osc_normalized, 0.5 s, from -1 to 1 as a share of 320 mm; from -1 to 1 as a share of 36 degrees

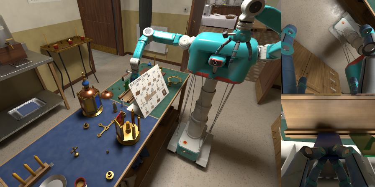R 335 -576 928, 0 0 -100, -71 71 -1, 3, tips 0 -8 122, 8 0 122, 0 8 123, -9 0 122. L 414 67 1359, 0 0 -100, 0 -100 0, 126, tips 0 73 123, 73 0 123, 0 -73 123, -73 0 123. Base. Camera 1247 32 1645, -68 -42 -60, -52 86 -1

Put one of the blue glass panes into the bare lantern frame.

[0.000, 0.002, 0.214, 0.003, -0.011, 0.000, 1.00, 0.000, 0.000, 0.000, 0.000, 0.000, 0.000, 0.000, 0.000, 0.000, 0.000, 0.000, 0.000, 0.000, 0.000, 0.000, 0.000, 0.000, 0.000, -1.00, 0.000, 0.000, 0.000, 0.000, 0.000, 0.000, 0.000, 0.000, 0.000, 0.000, 0.000, 0.000, 0.000, 0.000, 0.000]
